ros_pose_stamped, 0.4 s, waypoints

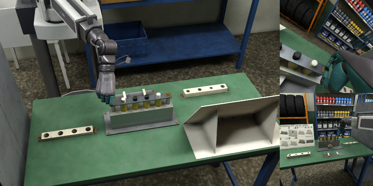R 638 189 147, 0 2 -100, 97 -23 0, 0, tips 18 35 104, 20 60 104, 7 33 77, -8 29 70, -16 30 61. Base. Camera 1531 130 1014, -72 14 -68, 21 98 -1
pose: {position: {x: 0.6382, y: 0.1895, z: 0.1468}, orientation: {x: -0.785, y: -0.620, z: -0.006, w: 0.005}}
gripper: {position: 0.0000}
thumb: {thumb_x: 0.0177, thumb_y: 0.0351, thumb_z: 0.1038}
index: {index_x: 0.0197, index_y: 0.0603, index_z: 0.1043}
middle: {middle_x: 0.0066, middle_y: 0.0325, middle_z: 0.0770}
ring: {ring_x: -0.0081, ring_y: 0.0291, ring_z: 0.0702}
little: {little_x: -0.0162, little_y: 0.0300, little_z: 0.0607}
base: {forward: 0.0000, left: 0.0000, turn_left: 0.000}

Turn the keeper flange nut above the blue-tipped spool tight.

pose: {position: {x: 0.6371, y: 0.1908, z: 0.1467}, orientation: {x: -0.947, y: -0.321, z: -0.008, w: -0.003}}
thumb: {thumb_x: 0.0187, thumb_y: 0.0434, thumb_z: 0.0993}
index: {index_x: 0.0208, index_y: 0.0503, index_z: 0.0988}
middle: {middle_x: 0.0066, middle_y: 0.0315, middle_z: 0.0716}
ring: {ring_x: -0.0080, ring_y: 0.0281, ring_z: 0.0647}
little: {little_x: -0.0165, little_y: 0.0306, little_z: 0.0579}
